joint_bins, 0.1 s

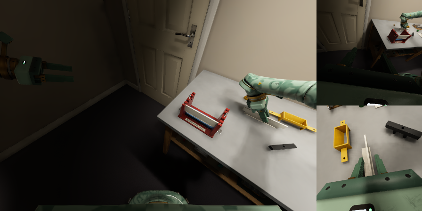R joints 98 47 -119 61 -146 124 102, 479 -550 34, -47 -55 -69, -77 64 0, 32. L joints 77 83 -62 97 -57 63 -79, 539 350 251, 47 -77 -44, -86 -52 -1, 70. Torso joints 257. Base. Head 0 50. Camera 178 0 487, 64 0 -77, 0 -100 0

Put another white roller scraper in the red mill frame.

128 128 128 128 128 128 128 0 128 128 128 128 128 128 128 162 128 128 128 128 128 128
